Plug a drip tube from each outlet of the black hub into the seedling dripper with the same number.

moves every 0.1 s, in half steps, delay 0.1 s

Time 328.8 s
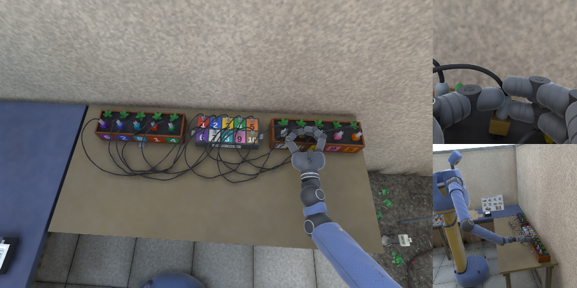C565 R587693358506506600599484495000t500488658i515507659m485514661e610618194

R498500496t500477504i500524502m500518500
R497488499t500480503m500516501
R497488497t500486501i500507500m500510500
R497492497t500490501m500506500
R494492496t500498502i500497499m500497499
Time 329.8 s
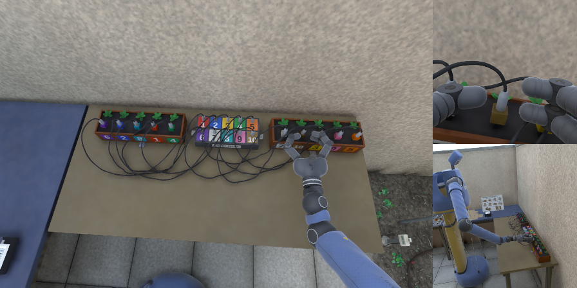C565 R587690349506506600599484495036t500469660i515527659m485527659e615612188

R493442414t500499499
R494436417m500501500
R493434420
R494434422
R494436426
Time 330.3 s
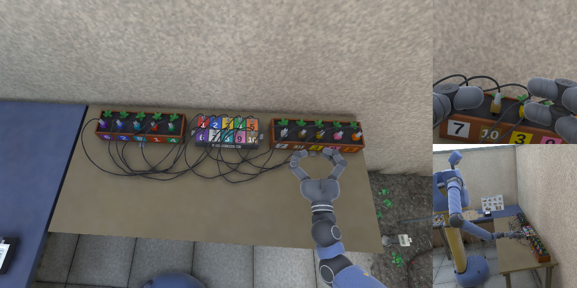C565 R585674326506507600599484495045t500466658i515533660m485533660e625594176

R496442436
R496454451
R497474473
hold
hold
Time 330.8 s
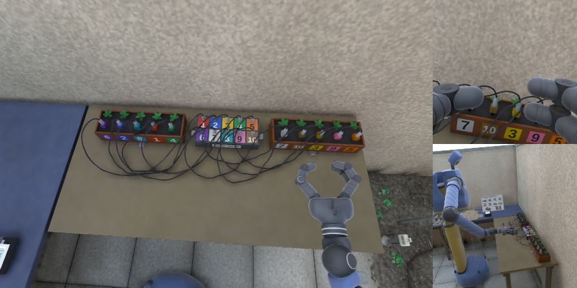C565 R585662312506506600599484495045t500466658i515533660m485533660e631579170

hold
hold
hold
hold
hold
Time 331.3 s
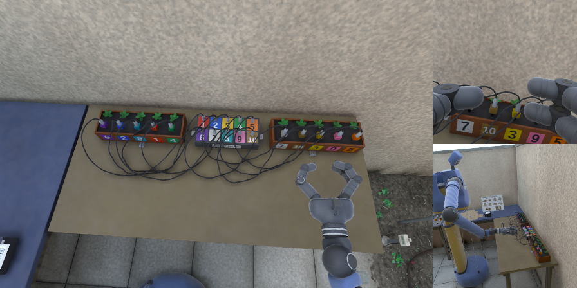C565 R585662312505506600599484496045t500466658i515533660m485533660e631579170

hold
hold
hold
hold
hold
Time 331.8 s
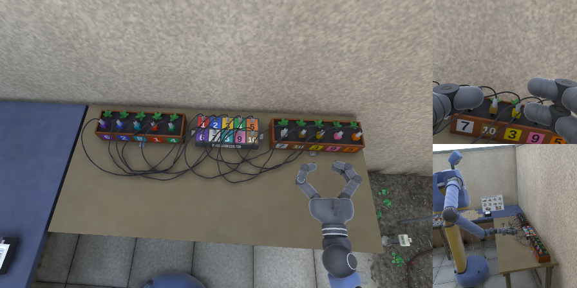C565 R585662312505506600599484496045t500466658i515533660m485533660e631579170

done
